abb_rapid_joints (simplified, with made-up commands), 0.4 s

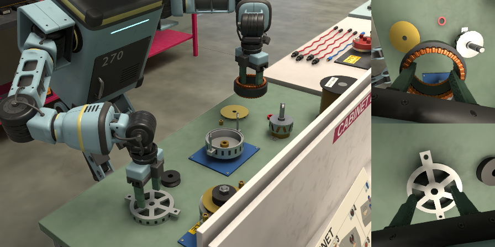R joints 92 51 -73 91 75 -88 24, 537 -327 55, 0 0 -100, -24 97 0, 68. L joints 117 41 -89 100 -90 92 -45, 515 198 172, 0 1 -100, 97 -26 -1, 65. Torso joints 408. Base. Camera 1195 -890 784, -58 64 -51, 76 65 -5
T_ROB_R: MoveAbsJ [91.7,50.9,-72.7,90.9,74.5,-88.3,23.8], v10, fine, tool0;
T_ROB_R: g_MoveTo 67.9;
T_ROB_L: MoveAbsJ [116.8,40.5,-89.0,100.3,-89.8,91.9,-45.1], v10, fine, tool0;
T_ROB_L: g_MoveTo 64.9;
Set_torso [408.0];
Set_base [0.0,0.0,0.0];

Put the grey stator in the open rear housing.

T_ROB_R: MoveAbsJ [91.7,51.0,-72.6,91.0,74.5,-88.2,23.8], v10, fine, tool0;
T_ROB_L: MoveAbsJ [117.5,24.7,-87.8,90.2,-88.8,92.9,-39.4], v300, fine, tool0;
T_ROB_L: g_MoveTo 74.0;
Set_base [0.0,0.2,0.0];
